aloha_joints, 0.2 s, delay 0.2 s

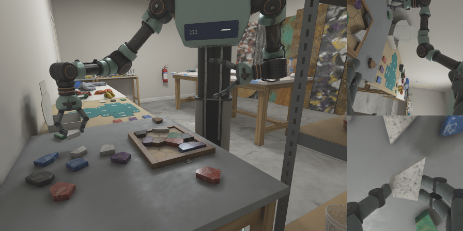R joints 6 42 81 42 -89 37, 438 -510 65, 0 0 -100, 73 -69 0, 38, tips 0 -28 145, 12 29 147, -12 26 147. L joints -41 11 134 89 -83 92, 202 28 252, 0 -99 -15, -4 -15 99, 126, tips 0 75 145, 12 -74 147, -12 -74 147. Torso joints 859. Base. Camera 1050 97 328, -92 -27 -27, -28 96 -3
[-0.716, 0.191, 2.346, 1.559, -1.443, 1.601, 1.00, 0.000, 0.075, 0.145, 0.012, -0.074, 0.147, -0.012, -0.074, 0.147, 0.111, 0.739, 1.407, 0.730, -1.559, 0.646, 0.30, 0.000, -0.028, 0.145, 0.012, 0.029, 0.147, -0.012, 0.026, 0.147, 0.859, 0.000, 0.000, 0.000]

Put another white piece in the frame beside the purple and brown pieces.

[-0.717, 0.192, 2.346, 1.559, -1.441, 1.601, 1.00, 0.000, 0.075, 0.145, 0.012, -0.074, 0.147, -0.012, -0.074, 0.147, -0.068, 0.610, 1.777, 0.616, -1.669, 0.829, 0.18, 0.000, -0.017, 0.143, 0.012, 0.021, 0.145, -0.012, 0.018, 0.145, 0.859, 0.000, 0.000, -0.001]
